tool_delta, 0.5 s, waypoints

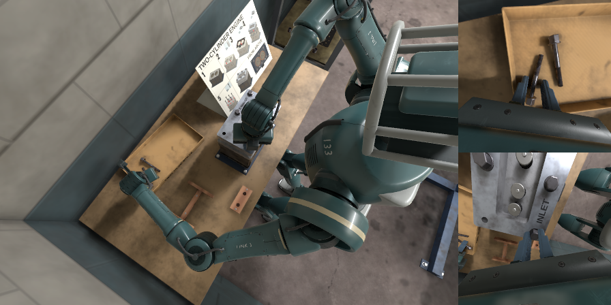R 63 675 250, 0 100 0, 100 0 -3, 16. L -338 878 181, -15 95 26, 85 -1 53, 26. Base. Camera 898, -1 95 32, 100 1 0

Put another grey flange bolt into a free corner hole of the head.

R500500500500500448515 L500500500 B500500500
